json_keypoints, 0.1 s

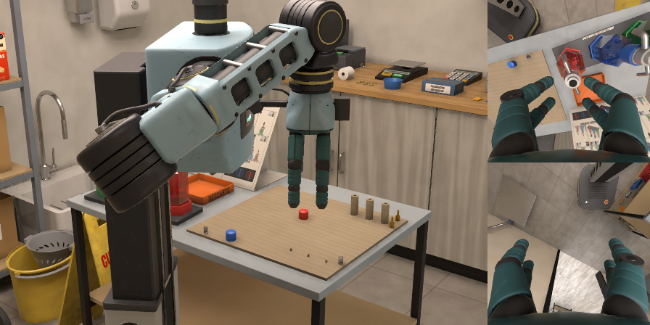R 240 -340 487, 0 0 -100, 0 100 0, 112, tips 19 -66 131, 19 66 131, -19 66 131, -19 -66 131. L -168 616 277, 0 0 -100, -69 73 0, 42, tips 18 29 131, 19 -29 131, -19 -29 131, -19 29 131. Base. Camera 257 -1265 839, -11 94 -33, 99 11 -1
{"right": {"points": [239.9, -339.7, 606.7, 239.8, -405.6, 486.7, 239.9, -273.9, 486.7], "thumb": [18.6, -65.9, 131.1], "index": [18.6, 65.7, 131.2], "middle": [-18.6, 65.7, 131.2], "ring": [-18.6, -65.7, 131.2]}, "left": {"points": [-167.1, 616.2, 396.8, -188.9, 638.8, 276.9, -146.5, 593.7, 276.7], "thumb": [18.4, 29.1, 130.6], "index": [18.6, -29.1, 130.6], "middle": [-18.6, -29.2, 130.8], "ring": [-18.6, 29.4, 130.6]}, "base": [0.0, 0.0, 0.000]}

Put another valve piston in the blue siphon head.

{"right": {"points": [239.9, -339.5, 606.7, 239.9, -405.5, 486.7, 239.9, -273.8, 486.6]}, "left": {"points": [-147.5, 612.6, 409.6, -175.7, 626.0, 289.5, -120.2, 596.8, 289.6], "thumb": [18.3, 29.4, 130.5], "index": [18.6, -29.3, 130.7], "middle": [-18.6, -29.4, 130.6], "ring": [-18.6, 29.6, 130.5]}, "base": [-0.2, 0.2, 0.000]}
